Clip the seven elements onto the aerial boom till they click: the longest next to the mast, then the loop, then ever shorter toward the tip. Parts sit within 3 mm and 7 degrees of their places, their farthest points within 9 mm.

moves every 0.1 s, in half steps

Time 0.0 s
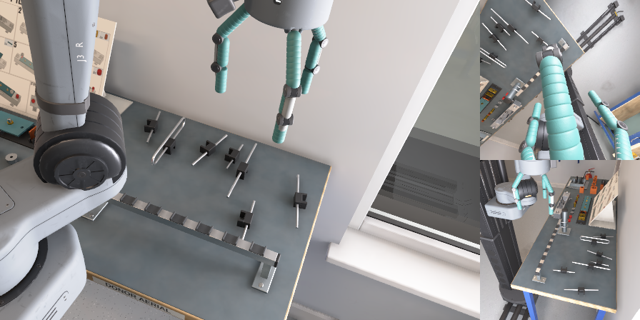C544 R522586366499600500593501463128e467523349

hold
B500495500
B500482500
B501470500
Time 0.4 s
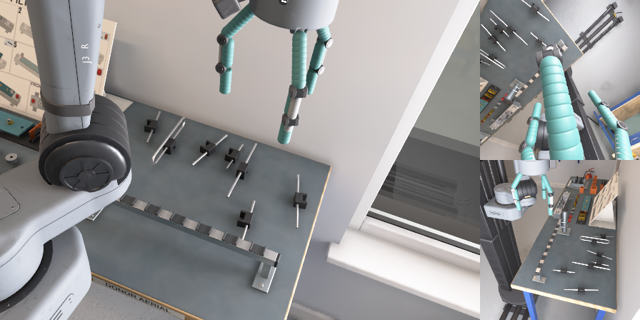C544 R525586364500600500593500463128e469523348

B501467500
B500476500
hold
hold
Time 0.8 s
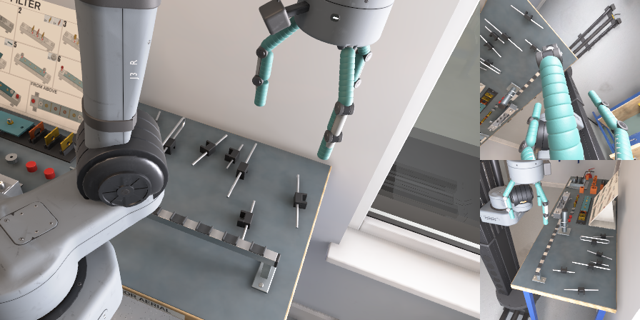C544 R535586361499600500593501463128e480523344

hold
hold
hold
hold
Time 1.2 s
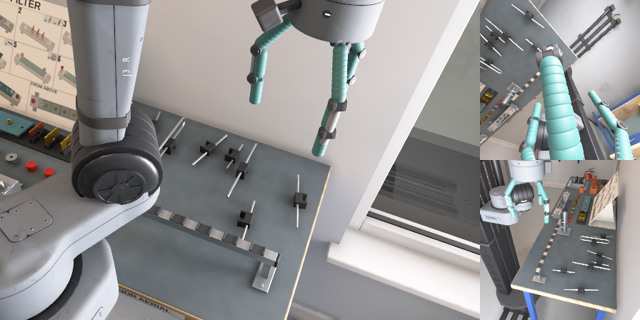C544 R534586361499600500593501463128e479523345

hold
R494514523500500500460
R494532543500500500460
R492556561500498500460
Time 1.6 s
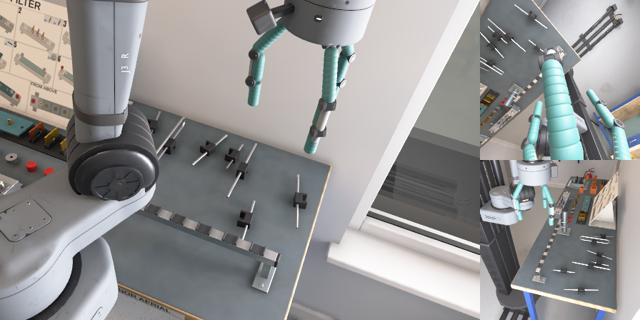C544 R533591367499600500593501463117e479523347

R491574569500498500460
R489582571500496500460
R489582569502492498460
R489584569502488498460
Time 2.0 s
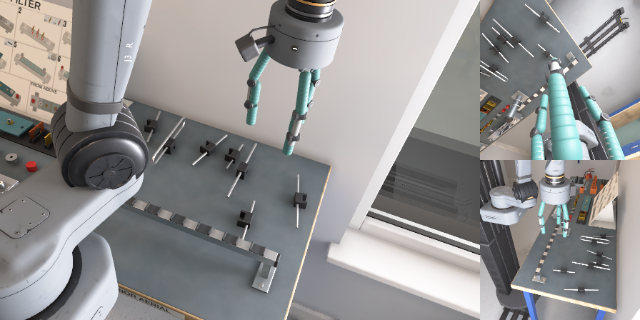C544 R531607381499600499594501467086e480524355

R489584569502488498464
R491584569502488498500
R491586569504488498500
R491586567504488498500
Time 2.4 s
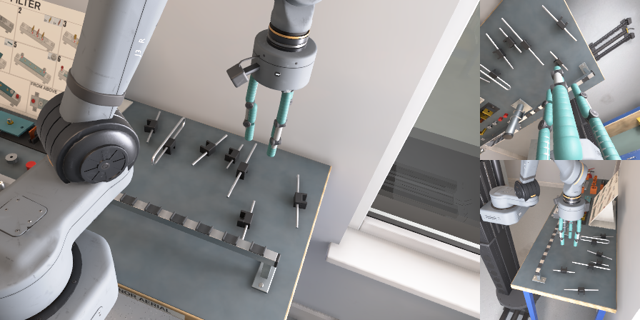C544 R529629398499600499597500476050e486528366

R491584567502488498500
R489586569502488500500
R491588569502490500500
R491586567502492498500
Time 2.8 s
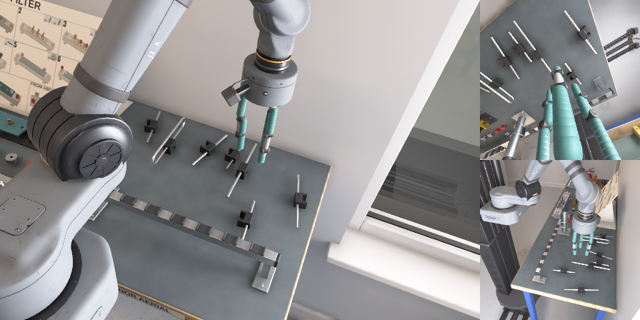C544 R527646411499600499599501483050e493536380

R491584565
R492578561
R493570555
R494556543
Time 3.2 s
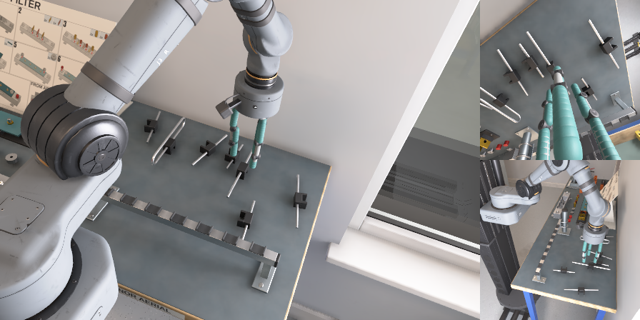C544 R525665425500600499599500485050e497548393

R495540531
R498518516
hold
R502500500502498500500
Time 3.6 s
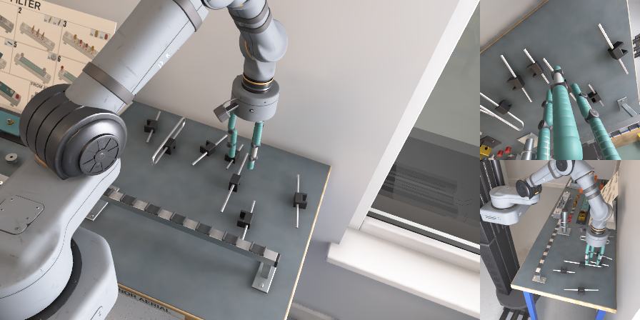C544 R525668428500600500599500485050e497553396

hold
hold
R495486486
R489474473500496500500
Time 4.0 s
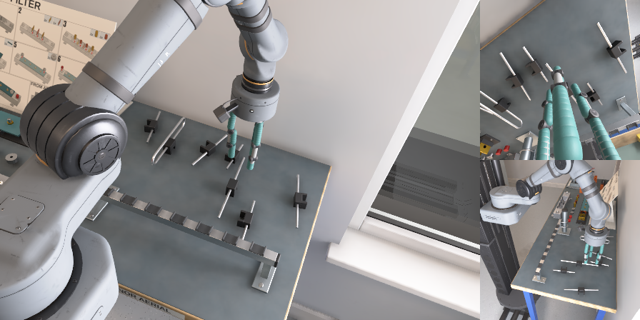C544 R524666426500600500599500486050e497551395

R483486455500490500500
R480508446500488500500
R486518457500492500500
R489520475
